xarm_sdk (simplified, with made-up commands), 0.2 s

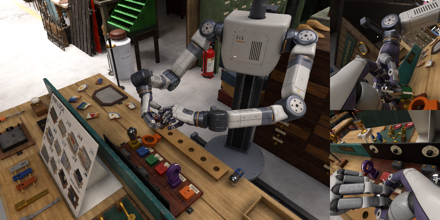R 632 -204 152, -5 83 -56, 97 -9 -21, 30, tips 15 24 124, 24 70 125, 6 69 125, -10 43 56, -22 42 50. L 632 -190 154, 25 -69 -68, 1 70 -71, 46, tips 15 -16 124, 24 -77 126, 7 -77 125, -10 -40 66, -22 -39 59. Base. Camera 1260 206 794, -67 -42 -61, -49 87 -6
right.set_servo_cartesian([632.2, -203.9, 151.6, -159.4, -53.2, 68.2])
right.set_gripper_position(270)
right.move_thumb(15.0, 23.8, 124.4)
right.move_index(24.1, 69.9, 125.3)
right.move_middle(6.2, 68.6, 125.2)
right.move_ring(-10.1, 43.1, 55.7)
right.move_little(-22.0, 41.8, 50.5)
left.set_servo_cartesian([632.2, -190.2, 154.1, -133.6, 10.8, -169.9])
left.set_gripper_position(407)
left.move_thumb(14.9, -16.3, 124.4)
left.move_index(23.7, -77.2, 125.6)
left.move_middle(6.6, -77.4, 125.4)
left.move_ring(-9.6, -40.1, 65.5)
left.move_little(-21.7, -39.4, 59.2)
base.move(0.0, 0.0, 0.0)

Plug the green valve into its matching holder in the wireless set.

right.set_servo_cartesian([632.1, -203.9, 151.7, -159.4, -53.2, 68.2])
right.set_gripper_position(141)
right.move_thumb(16.0, 38.2, 121.0)
right.move_index(23.0, 61.2, 123.5)
right.move_middle(5.7, 62.0, 123.3)
right.move_ring(-10.4, 42.5, 55.9)
right.move_little(-21.4, 41.4, 50.7)
left.set_servo_cartesian([632.1, -191.5, 153.1, -133.6, 10.8, -169.9])
left.set_gripper_position(320)
left.move_thumb(14.9, -21.2, 124.3)
left.move_index(23.7, -71.2, 125.6)
left.move_middle(6.6, -72.4, 125.4)
left.move_ring(-9.6, -40.2, 65.6)
left.move_little(-21.6, -39.3, 59.3)
base.move(0.1, 0.2, 0.0)
